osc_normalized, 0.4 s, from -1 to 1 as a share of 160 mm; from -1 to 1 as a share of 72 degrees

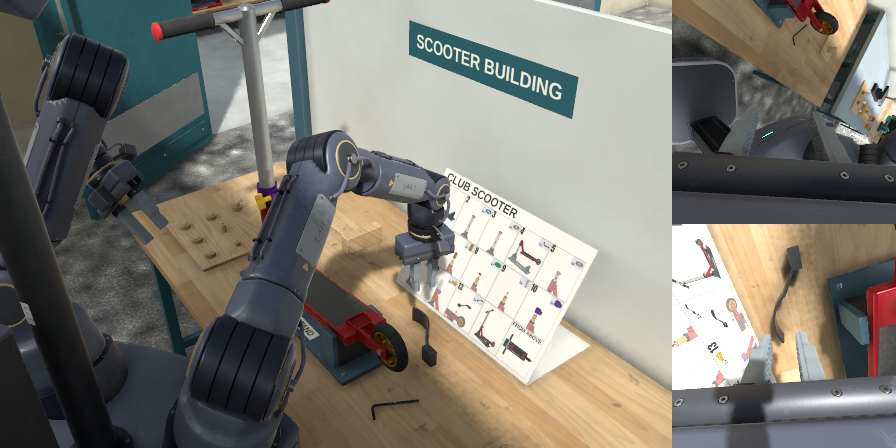R 631 -234 867, 0 1 -100, -74 68 1, 24. L 328 175 1080, 0 -70 -71, 0 -71 70, 54. Base. Camera -408 -602 1723, 74 40 -54, 45 -89 -5

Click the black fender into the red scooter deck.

[0.130, 0.002, -0.240, -0.001, 0.004, 0.006, 0.56, 0.000, 0.000, 0.000, 0.000, 0.000, 0.000, 0.03, 0.000, 0.000, 0.000]
